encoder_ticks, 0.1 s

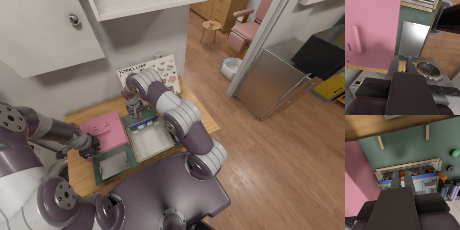R joints -18 51 17 74 0 38 19, 516 -41 103, 0 -1 -100, -1 -100 1, 14. L joints 5 12 27 120 -1 20 -94, 350 214 179, 0 1 -100, -100 1 0, 23. Torso joints 836. Base. Camera 5 -31 829, 48 -25 -84, -45 -89 0
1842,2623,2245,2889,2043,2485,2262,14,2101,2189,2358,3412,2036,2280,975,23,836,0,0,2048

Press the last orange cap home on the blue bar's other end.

1772,2615,2244,2891,2051,2493,2326,0,2101,2189,2358,3412,2038,2280,973,23,836,0,0,2048
